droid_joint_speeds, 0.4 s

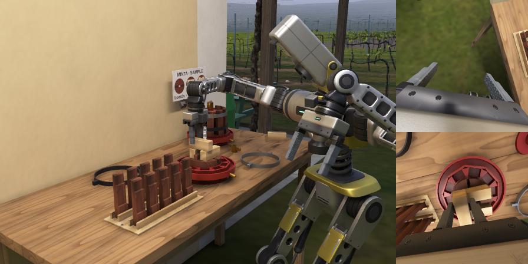R joints 116 67 -109 109 -79 91 -78, 405 -317 160, 0 0 -100, -88 -48 0, 37. L joints 80 75 -44 110 -94 103 -149, 428 379 285, 44 0 -90, 0 -100 0, 110. Torso joints 351. Base. Camera 1029 1069 598, -40 -88 -26, -91 42 -1

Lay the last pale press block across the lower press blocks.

[0.04, -0.02, 0.04, -0.03, 0.04, 0.07, -0.01, 0.66, 0.00, 0.00, 0.00, 0.00, 0.00, 0.00, 0.00, 0.00, 0.000, 0.000, 0.000, 0.000]
